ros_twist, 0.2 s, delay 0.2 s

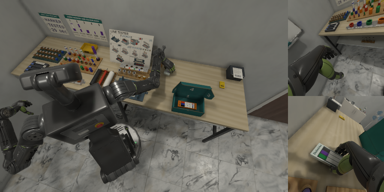R 260 -760 838, 4 -14 -99, -82 -57 5, 51, tips 15 14 124, 21 80 125, 4 80 125, -13 80 121, -27 78 109. L 370 391 936, 6 -13 -99, -100 -6 -5, 67, tips 15 -6 125, 21 -88 125, 4 -88 125, -13 -88 121, -27 -90 109. Base. Camera -365 -174 1783, 44 -22 -87, -47 -88 -2

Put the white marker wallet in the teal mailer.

right_twist: {linear: {x: -0.127, y: 0.029, z: 0.090}, angular: {x: 0.00, y: -0.01, z: 0.76}}
right_gripper: {position: 0.036}
right_thumb: {thumb_x: 0.000, thumb_y: 0.000, thumb_z: 0.000}
right_index: {index_x: 0.000, index_y: 0.000, index_z: 0.000}
right_middle: {middle_x: 0.000, middle_y: 0.000, middle_z: 0.000}
right_ring: {ring_x: 0.000, ring_y: 0.000, ring_z: 0.000}
right_little: {little_x: 0.000, little_y: 0.000, little_z: 0.000}
left_twist: {linear: {x: -0.005, y: 0.000, z: 0.002}, angular: {x: 0.00, y: 0.00, z: 0.00}}
left_gripper: {position: 0.067}
left_thumb: {thumb_x: 0.000, thumb_y: 0.000, thumb_z: 0.000}
left_index: {index_x: 0.000, index_y: 0.000, index_z: 0.000}
left_middle: {middle_x: 0.000, middle_y: 0.000, middle_z: 0.000}
left_ring: {ring_x: 0.000, ring_y: 0.000, ring_z: 0.000}
left_little: {little_x: 0.000, little_y: 0.000, little_z: 0.000}
cmd_vel: {linear: {x: 0.000, y: 0.000}, angular: {z: 0.00}}
